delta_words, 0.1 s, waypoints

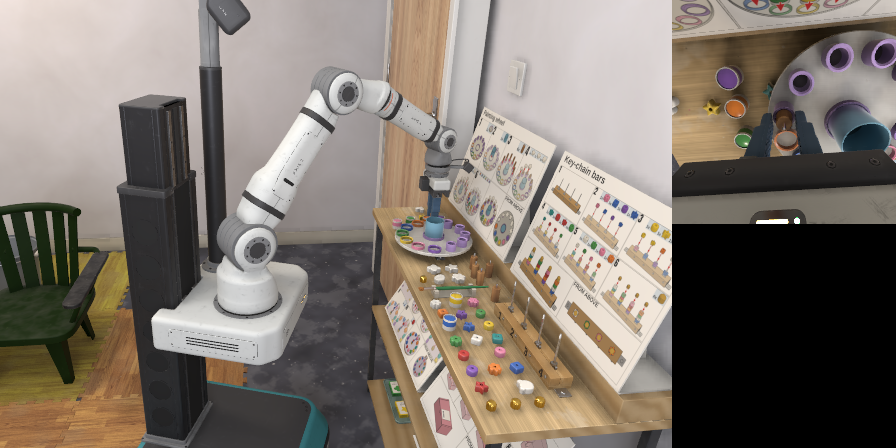R 294 592 1414, 0 100 0, 13 0 -99, 26. Base. Camera 655, 1 41 91, 100 -2 0

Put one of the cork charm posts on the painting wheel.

R right 1 up 15 near 1 tipaway 0 open 1 B500500500
